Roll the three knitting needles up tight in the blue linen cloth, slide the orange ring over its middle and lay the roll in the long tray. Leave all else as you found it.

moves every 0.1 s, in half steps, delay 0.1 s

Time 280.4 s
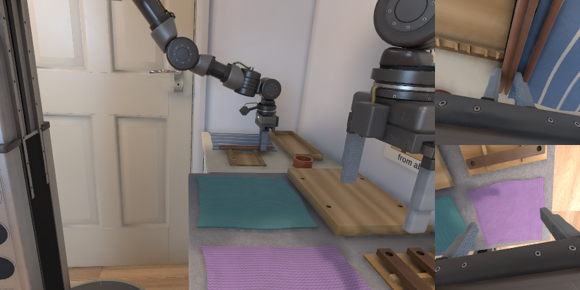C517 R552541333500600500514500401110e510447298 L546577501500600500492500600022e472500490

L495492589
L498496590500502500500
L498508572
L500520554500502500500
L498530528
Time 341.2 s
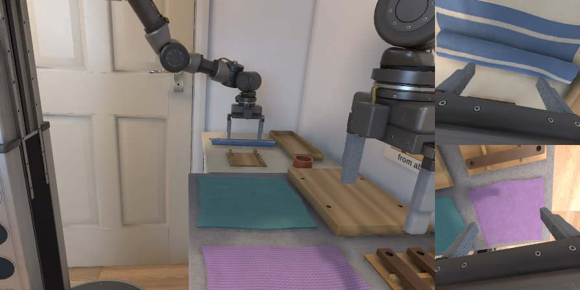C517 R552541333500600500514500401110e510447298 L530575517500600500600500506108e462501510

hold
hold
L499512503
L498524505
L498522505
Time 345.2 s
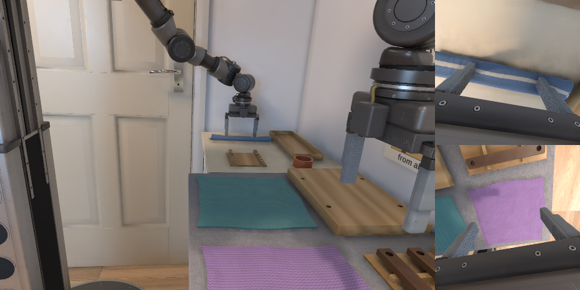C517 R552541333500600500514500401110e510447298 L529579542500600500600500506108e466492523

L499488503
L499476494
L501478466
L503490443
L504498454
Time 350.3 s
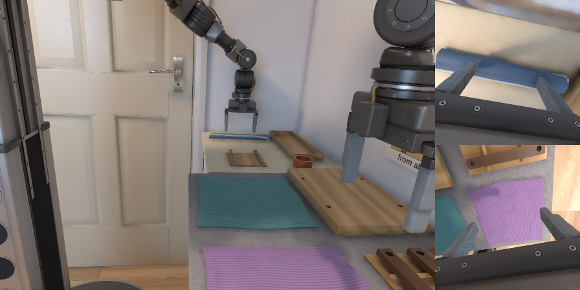C517 R552541333500600500514500401110e510447298 L529575546500600500600500506108e482467534

Le507480505
Le509480505
hold
hold
hold
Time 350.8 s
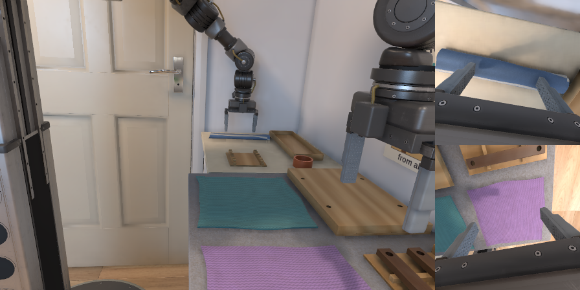C517 R552541333500600500514500401110e510447298 L529575546500600500600500506108e484464535

R507498541498468492500 L501488502500512500500
R516498581495436485500 L503476501500526500496
R519498602493424481500 L504470500500532500500
R520498604493424481500 L504472500500532500494
R517498603495424480500 L504472500500532500500
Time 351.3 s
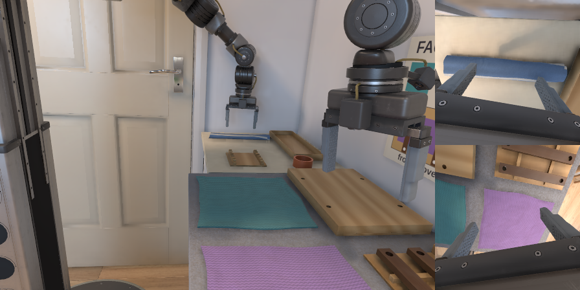C517 R556541352513599499561491421110e516448307 L529570547500600500599500485102e484458539

R518498600495424480500e527494549 L505470497500532500497
R517498598495424480500 L505470497500532500500
R517496603495422480500 L504470500500534500500
R515496604495422480500 L504472500500532500500e506466508
R516496606495424480500 L504472498500532500495
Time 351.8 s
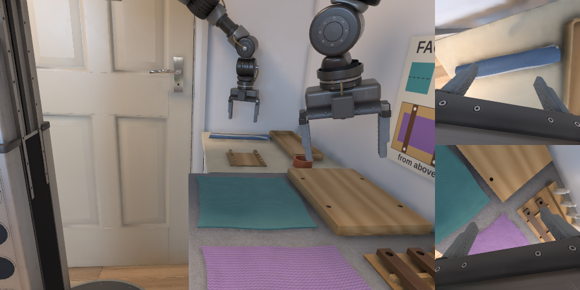C517 R561540380528596509595474480110e522448321 L531562546500600500590500456099e485450542

R515498604493424481500 L505470497500532500500
R515496602493424481500 L504470498500532500497e499482512
R513496603495424480500 L504470500500532500500
R514494605495424480497e515488562 L504472498500532500500
R514494600490426476500e515484571 L504472500500532500500
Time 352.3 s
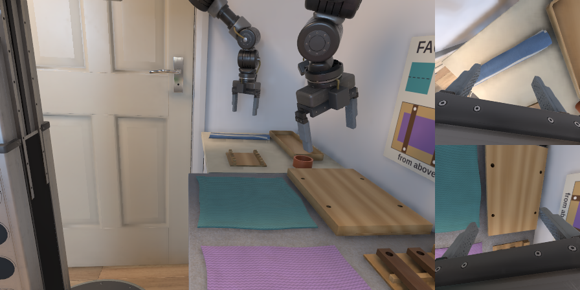C517 R565539408533591525579459546107e527447337 L532554546501600500572500431091e485443544

R515494598486428471495e511486577 L505472497498532501495
R516494595482434464500e507490581 L504470500500532500500e501478506
R517494594479436457494e502490586 L505470497500532500497e498480505
R516494592477438453500e498490586 L504470500500532500500e499484507
R516492590477440453495e494492583 L504472498500532500500e496486506
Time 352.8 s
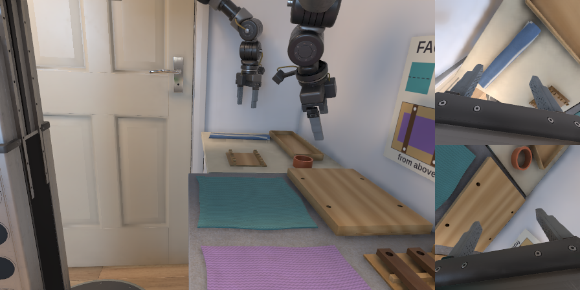C517 R570538433544583533520455587096e528443360 L534547545501600500548500412083e485437546

R514492591478440455500e489500577 L504470498500532500500
R515492593478440455494e483512566 L505470497500532500495
R515492593478438455500e480524559 L504470498501532502500e499482503
R514492591477438453495e476532552 L504470498500532500500e497488508
R512492592480440454500e475540548 L504472498500532500500
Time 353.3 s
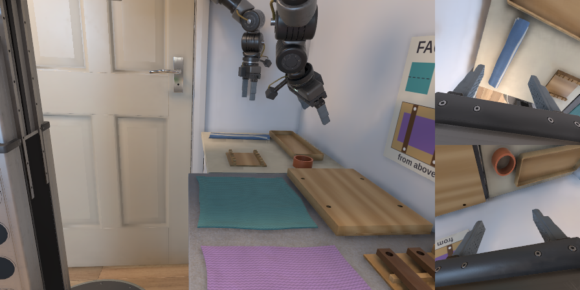C517 R574536458554571545454480587080e524447378 L535539545500600500520500402078e484433547

R509494587481444458500e473544545 L504474500500530500500
R507494555487464473500e480530528 L504482500500518500500
R502498517495486489500e493512508 L500494500500506500497
hold
R500502496
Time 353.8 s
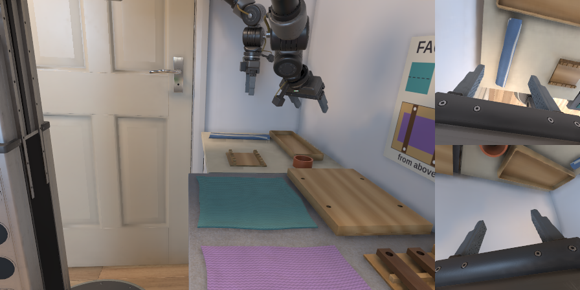C517 R576535471555564553430501571080e520453384 L535535545501600500506500400075e484430548

hold
hold
L500500500
hold
hold
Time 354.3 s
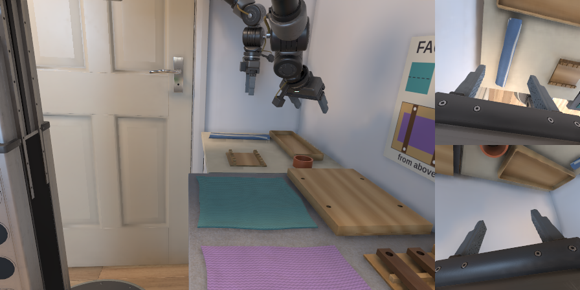C517 R576535470555564553430500571080e520453384 L535535545501600500506500400075e484430548

hold
hold
R500502500 L500502500
R500512500e500514500 L500512500e502514499
R500528500e500528500 L500528500e502528499
R500542500e500540500 L500542500e502542499
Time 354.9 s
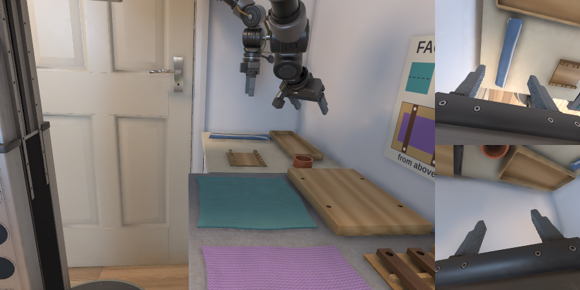C517 R576538470555564553430500571080e520456384 L535538545501600500506500400075e484433548

R500550500e496548502 L502550499e503548496
R500546500e496546502 L500546500e503546496
R500540500e498540501 L500540500e501540497
R498540501e499540503 L497538499e502540499
R498538501e502538499 L499538498e500540500
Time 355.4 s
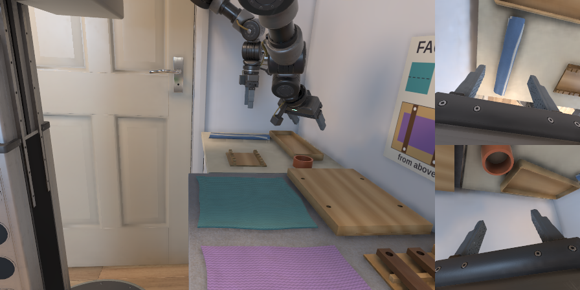C517 R576550470555564553430500571080e519468385 L535550545500600500506500400075e485444547

R500540500e502540499 L500540500e500542500
R502542499e500542500 L500542500e500544500
R500542500e500542500 L500540500e502542499
R498540501e502542499 L500540500e502542499
R499542498e502544499 L499542498e502544499
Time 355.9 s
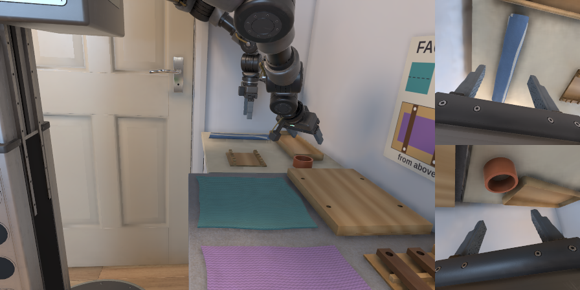C517 R576561471555564553430500571080e519479385 L535561545500600500506500400075e485456547

R499538498e501540497 L499538498e500542500
R500528500e504530496 L500528500e499532503
Re505516497 L500514500e499518503
hold
L500496500500500500500
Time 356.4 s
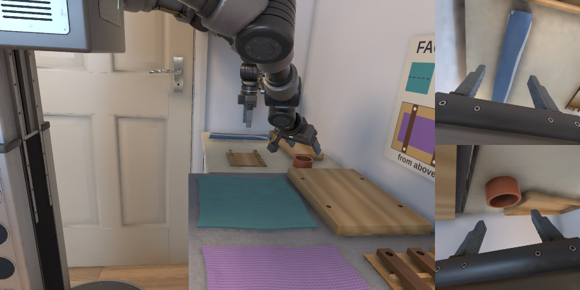C517 R576567471555564554430500571080e520485384 L536568545501600500506500400075e484462548

L497500499
hold
R502504499 L500504500
R504526503 L500530500
R506554508502502499500e465558524 L499564498501502502500
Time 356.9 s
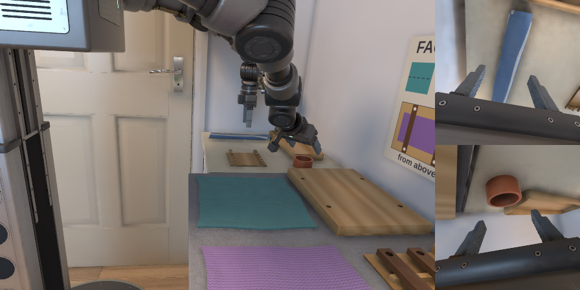C517 R576569470555564553430500571080e519487385 L535570545500600500506500400075e485464547

R502566508e456568528 L499576498
R502560504e456558528 L501564497
R500534500500500500500e471536519 L499538498
hold
L500500500
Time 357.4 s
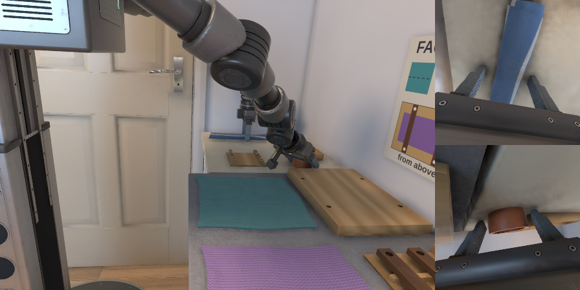C517 R577580472555564553430500572080e511499391 L535583545499600500505500400075e487473542

R500502500500500500460 L500500500500500500460
R501502502500500500460 L502500499500500500460
R500500500500500500460 L500500500500500500460
L500500500500500500460
R499500498500500500460 L498500501500500500460
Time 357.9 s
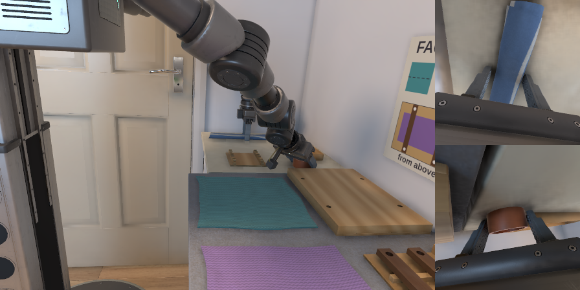C517 R577580471555564553430500572060e511499391 L535583545499600500505500400041e487473542

R500500500500500500490 L500500500500500500490
R500500500500500500490 L500500500500500500490
R500500500500500500490 L500502500500500500491
L500502500500500500490
L500500500500500500470
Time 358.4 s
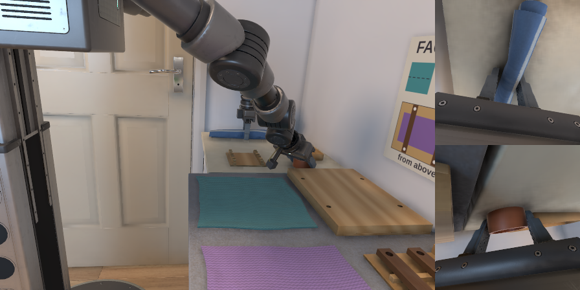C517 R577580472555564553430500572060e511499391 L535583545500600500505500400015e487473542

R500500500
hold
hold
hold
R496458500 L500478500
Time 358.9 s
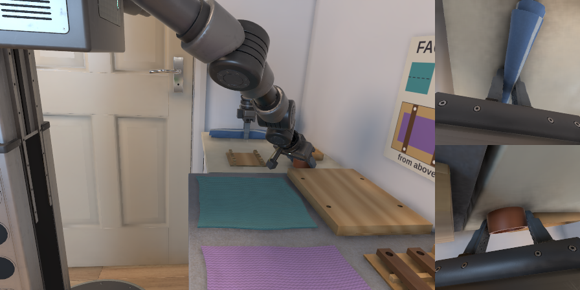C517 R577580472555564553430500572060e511499391 L535583545499600500505500400014e487473542

R488420499504502503500 L501454497
R484422499519508511500 L505432491499494498500
R478450500535516521500 L505428484500486500500
R479466502544520525500 L508442480500472500500
R479472502546522526500 L509466478500456500500
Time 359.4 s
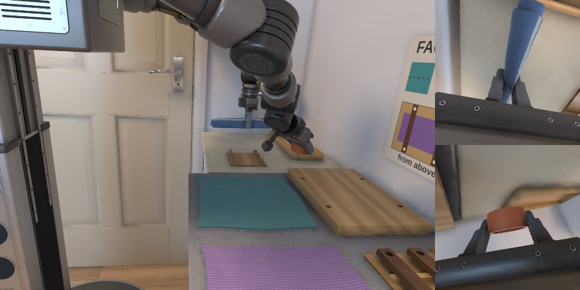C517 R572565472553559561440476576060e520493376 L536568542500600500516500401014e485463546

R476474501549522527500 L513478476500448500500
R474474502549522527500 L514478473498448501500
R473474500548522525500 L514476469500448500500
R470474499546522526500 L514478469501448502500
R472474498546522526500 L514478469500448500500
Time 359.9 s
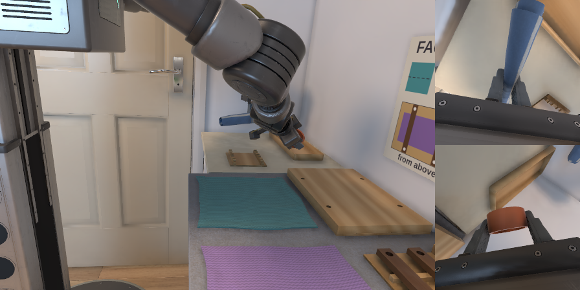C517 R565558472555543572467432565060e517504363 L540562535500600500560500420014e487463545

R472476498548522525500 L514478469500448500500
R472476498549522527500e470548479 L514476469500448500500
R472476498549522527500 L514476469500448500500
R474474497546522526500 L514476471500448500500
R471476496546524526500 L514478471500446500500e516488483
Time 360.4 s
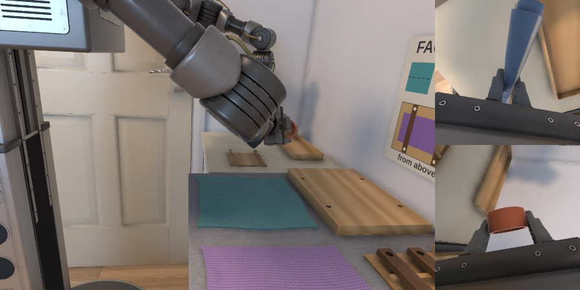C517 R557551471563523575501404528060e508517358 L544555526500600500592500462014e490463542

R472474498549524527500 L515478468500446500500e519478480
R474476497545522524500 L515476468500448500500e519482480
R485486496528514515500 L514476469500448500500e517480480
R495496498 L513478471498450501500e514484482
L507488483498468501500e508488489
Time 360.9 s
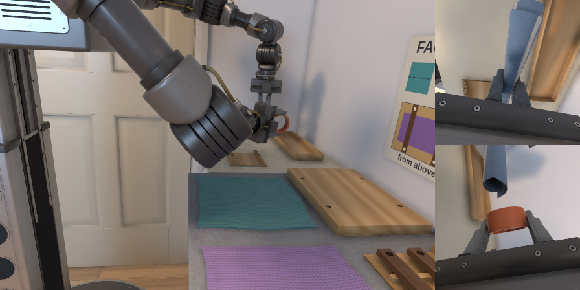C517 R553547471569513571518402501060e499526359 L547550519500600500600500504014e494458537

L504496494e504496496
hold
hold
hold
hold
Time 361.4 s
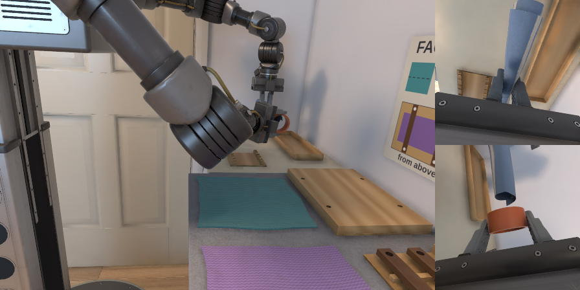C517 R553547471569513571517402502060e499526359 L548549518500600500600500509014e495457536

hold
hold
hold
hold
hold
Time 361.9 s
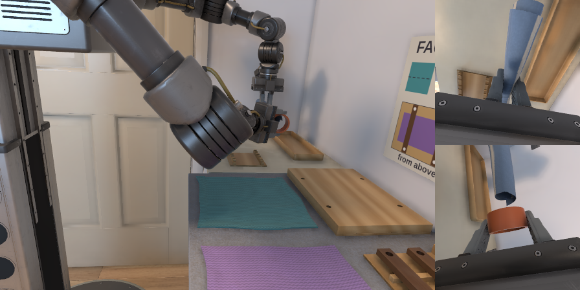C517 R553547471569514571517402502060e499526359 L548549518500600500600500509014e495457536

hold
hold
hold
hold
hold
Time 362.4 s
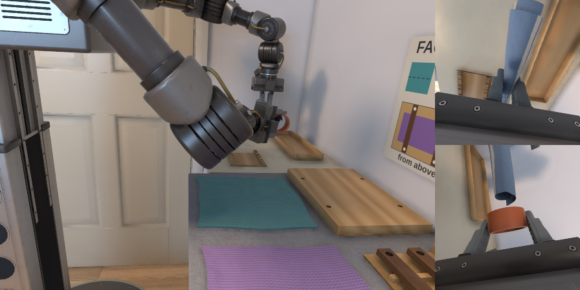C517 R553547471569514571517402502060e499526359 L548549518500600500600500509014e495457536

hold
hold
hold
hold
R504496518
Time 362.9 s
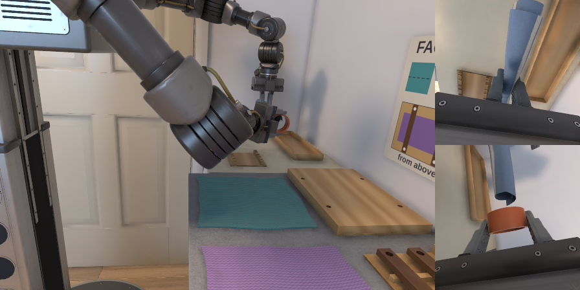C517 R553547471569514571517402502060e499526359 L548549518500600500600500509014e495457536

R508494534
R504494540
R499498538 L499500498
R497498530 L499498489
R496498524 L501498479
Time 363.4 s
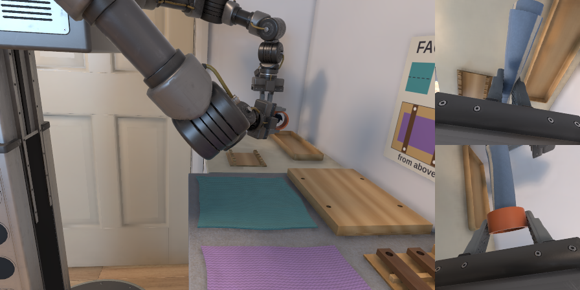C517 R554546480569514571517402502060e498525369 L548549517500600500600500509014e495457536

R496498524 L503500470
R495498527 L503500465e514494484
R497498530 L505500464e514488480
R495498531 L505498464e514488480
R495498531 L502498463e512496483
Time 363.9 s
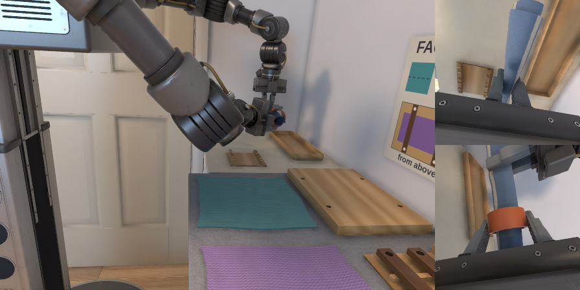C517 R553546488569513571517402502060e497524377 L549549508500600500600500509014e498456531

R496498529 L503498465
R495496527 L503498470
R495498522 L503500474
R496500515 L501500484
R497500508 L501498488
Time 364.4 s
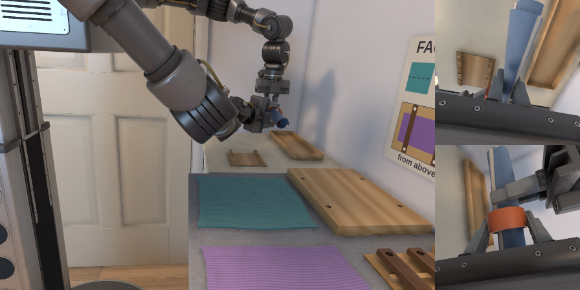C517 R552546494569513571517402502060e495523384 L549549501500600500600500509014e500456528

hold
hold
hold
R500500500500500500516 L500500500
hold
hold
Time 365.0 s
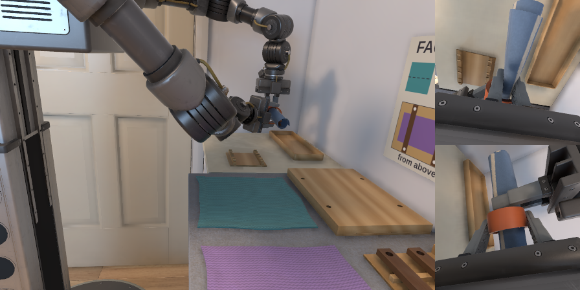C517 R552546495569514571517402502069e495523384 L550549500500600500600500509014e500456527

hold
hold
hold
R491498491
R474496475e506508468
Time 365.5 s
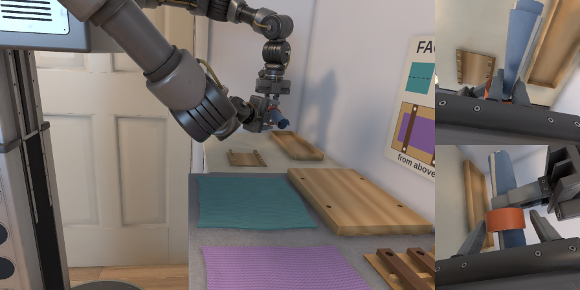C517 R552545494569514571517402502076e495523383 L550549501500600500600500509014e500456527

R463494460
R461492457
R456488452 L515506513502500495500
R449484447 L543522541502500486500
R442478442 L562532563502500477500
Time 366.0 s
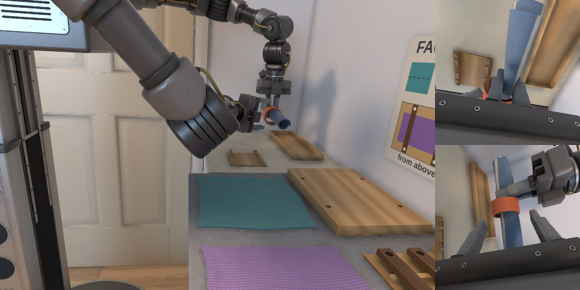C517 R539542480569514571518402502076e495528369 L555552506506600500599494509014e500458527

R440474438 L570536570503500474500
R451480451 L571534568503500474500
R476488474 L571534568503500474500
L571536568502500472500
L571540568504500471500
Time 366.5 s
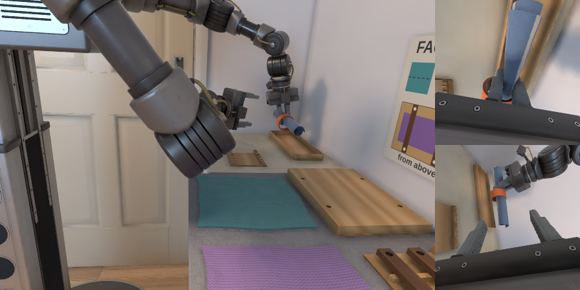C517 R531539472569514571518402502076e493531360 L572561521526596502596474508014e499467528

L560550558504500476500
L539568539502500486500
L520570519501500493500
L509554505
L503530501
